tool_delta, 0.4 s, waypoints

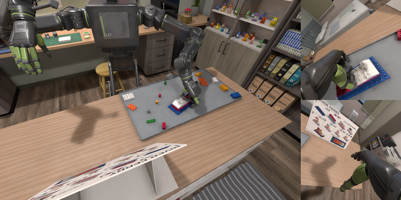R -398 274 465, 0 100 0, 17 0 -99, 96, tips 15 -12 123, 21 106 124, 4 106 125, -13 107 122, -28 104 102. L 217 554 528, 0 100 -1, -62 1 78, 29, tips 15 -17 106, 16 -78 107, 6 -43 74, -10 -40 66, -21 -39 60. Base. Camera 1390, 1 71 70, 100 -1 0

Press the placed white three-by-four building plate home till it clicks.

R500501501500500500500 L499503514500499500504t503504502i500500500m500499499r500500500l500500499 B500500500
